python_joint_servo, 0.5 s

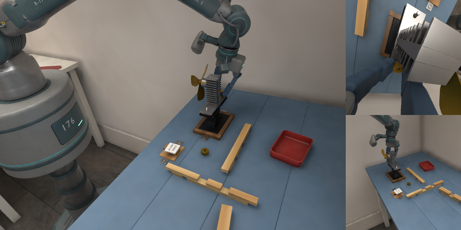R joints -16 63 62 9 66 -63, 657 219 920, -23 8 -97, -94 25 24, 22. Torso joints 278. Base. Camera 733 -509 1340, -28 77 -58, 96 25 -12
arm.servo_j([-0.286, 1.105, 1.090, 0.150, 1.147, -1.101])
arm.gripper.move(0.022)
torso.move(0.278)
base.move(0.000, 0.000, 0.000)

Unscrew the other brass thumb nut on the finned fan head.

arm.servo_j([-0.350, 1.131, 1.036, -0.087, 1.205, -2.107])
arm.gripper.move(0.009)
